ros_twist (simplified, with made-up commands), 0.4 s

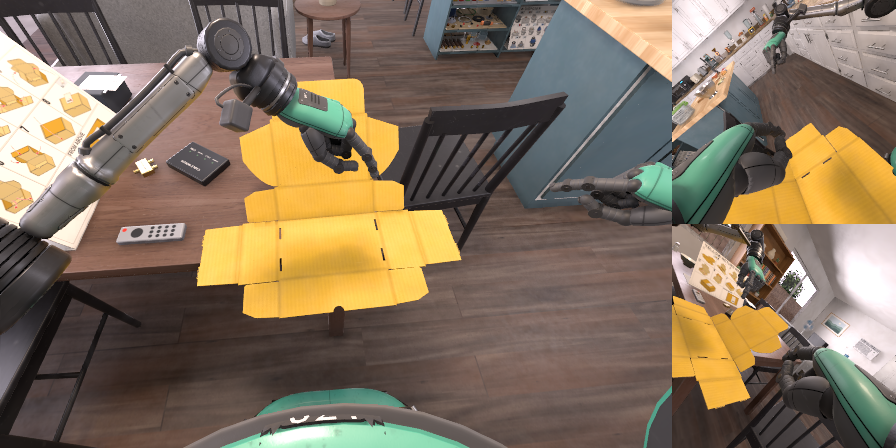R 371 -414 948, 36 35 -87, 62 61 50, 0, tips 33 78 95, 29 110 122, 6 40 64, -10 38 59, -22 37 55. L 460 -29 974, -5 -11 -99, 0 99 -11, 0, tips 33 -78 95, 29 -110 121, 5 -40 64, -10 -38 58, -22 -38 54. Base. Head -4 50. Camera 114 -6 1323, 57 -5 -82, -7 -100 1

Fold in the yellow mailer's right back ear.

right_twist: {linear: {x: 0.133, y: 0.080, z: -0.103}, angular: {x: -0.10, y: 0.08, z: 0.20}}
right_gripper: {position: 0.000}
right_thumb: {thumb_x: 0.000, thumb_y: 0.000, thumb_z: 0.000}
right_index: {index_x: 0.000, index_y: 0.000, index_z: 0.000}
right_middle: {middle_x: 0.000, middle_y: 0.000, middle_z: 0.000}
right_ring: {ring_x: 0.000, ring_y: 0.000, ring_z: 0.000}
right_little: {little_x: 0.000, little_y: 0.000, little_z: 0.000}
left_twist: {linear: {x: 0.007, y: 0.085, z: -0.147}, angular: {x: -0.03, y: -0.05, z: 0.44}}
left_gripper: {position: 0.000}
left_thumb: {thumb_x: 0.000, thumb_y: 0.000, thumb_z: 0.000}
left_index: {index_x: 0.000, index_y: 0.000, index_z: 0.000}
left_middle: {middle_x: 0.000, middle_y: 0.000, middle_z: 0.000}
left_ring: {ring_x: 0.000, ring_y: 0.000, ring_z: 0.000}
left_little: {little_x: 0.000, little_y: 0.000, little_z: 0.000}
cmd_vel: {linear: {x: 0.000, y: 0.000}, angular: {z: 0.000}}
head: {pan: 0.00, tilt: 0.00}
